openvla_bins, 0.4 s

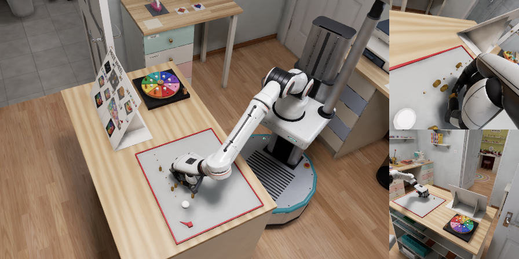R -53 229 1458, -10 62 78, -75 -56 35, 0, tips 24 50 154, 26 78 156, 9 61 95, -14 58 84, -30 58 76. Base. Camera 1267, 5 -66 -75

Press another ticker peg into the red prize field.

129 99 99 128 130 131 0 128 128 128 128 128 128 128 129 126 127 129 126 128 129 127 128 128 128
